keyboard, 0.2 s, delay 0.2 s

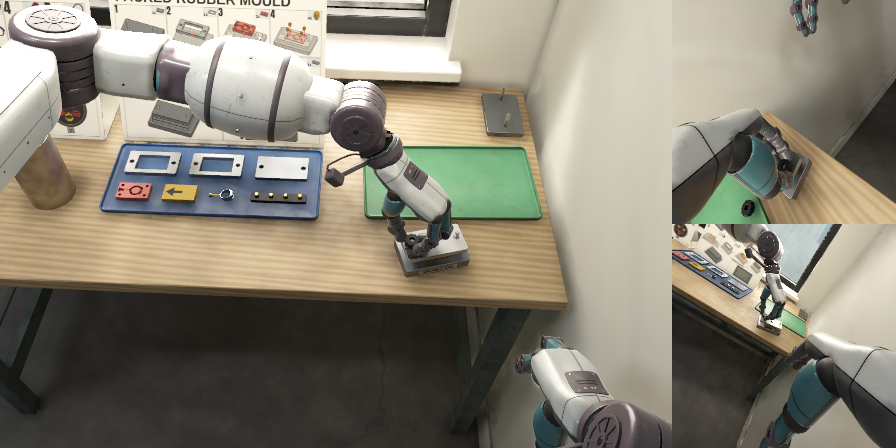R 253 740 264, 0 100 0, 10 0 100, 119, tips 21 -14 152, 30 130 154, 6 130 155. L 137 850 621, -1 100 0, -92 -1 38, 15, tips 21 -41 153, 33 -77 154, 9 -76 154. Base. Camera 916, 1 79 61, 100 -1 0

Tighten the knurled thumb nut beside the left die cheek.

L> f1 e18 x14
